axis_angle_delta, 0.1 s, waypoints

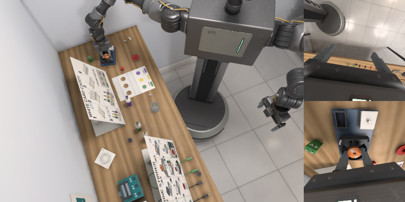R 52 -715 53, 14 10 -99, -58 81 0, 38. L 399 260 327, 0 0 -100, 83 55 0, 110. Base. Camera 872 -99 1338, -39 -16 -91, -25 97 -6

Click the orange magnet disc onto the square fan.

right position: 0.0 0.0 -0.4; rotation: 0.57 -0.80 0.16 0.2; gripper: 0.1
left position: 0.0 0.0 0.0; rotation: -0.08 -0.07 0.99 0.6
base: 0.0 0.0 0.0
